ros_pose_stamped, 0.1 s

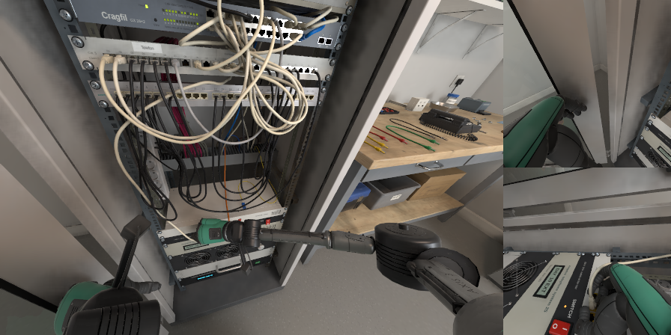R 587 -18 608, 72 8 -69, -3 100 8, 9, tips 18 30 106, 17 66 108, 6 44 74, -10 40 66, -22 39 59. L 394 145 768, 41 -12 -90, -22 -98 3, 96, tips 15 12 123, 21 -106 124, 4 -106 125, -13 -107 122, -28 -104 102. Camera 220 -28 1169, 75 -28 -60, -28 -96 9
right_pose: {position: {x: 0.5870, y: -0.0176, z: 0.6078}, orientation: {x: 0.001, y: 0.920, z: 0.043, w: 0.389}}
right_gripper: {position: 0.0093}
right_thumb: {thumb_x: 0.0179, thumb_y: 0.0302, thumb_z: 0.1061}
right_index: {index_x: 0.0173, index_y: 0.0656, index_z: 0.1081}
right_middle: {middle_x: 0.0065, middle_y: 0.0435, middle_z: 0.0739}
right_ring: {ring_x: -0.0098, ring_y: 0.0401, ring_z: 0.0659}
right_little: {little_x: -0.0215, little_y: 0.0389, little_z: 0.0591}
left_pose: {position: {x: 0.3945, y: 0.1450, z: 0.7684}, orientation: {x: 0.970, y: -0.105, z: 0.216, w: 0.037}}
left_gripper: {position: 0.0960}
left_thumb: {thumb_x: 0.0151, thumb_y: 0.0120, thumb_z: 0.1231}
left_index: {index_x: 0.0211, index_y: -0.1056, index_z: 0.1242}
left_middle: {middle_x: 0.0039, middle_y: -0.1062, middle_z: 0.1253}
left_ring: {ring_x: -0.0126, ring_y: -0.1069, ring_z: 0.1215}
left_little: {little_x: -0.0281, little_y: -0.1044, little_z: 0.1022}

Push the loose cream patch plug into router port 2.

right_pose: {position: {x: 0.5893, y: -0.0160, z: 0.6101}, orientation: {x: 0.010, y: 0.924, z: 0.053, w: 0.380}}
right_gripper: {position: 0.0097}
right_thumb: {thumb_x: 0.0177, thumb_y: 0.0304, thumb_z: 0.1058}
right_index: {index_x: 0.0171, index_y: 0.0663, index_z: 0.1083}
right_middle: {middle_x: 0.0065, middle_y: 0.0439, middle_z: 0.0743}
right_ring: {ring_x: -0.0098, ring_y: 0.0401, ring_z: 0.0665}
right_little: {little_x: -0.0207, little_y: 0.0391, little_z: 0.0586}
left_pose: {position: {x: 0.3947, y: 0.1451, z: 0.7686}, orientation: {x: 0.970, y: -0.105, z: 0.216, w: 0.037}}
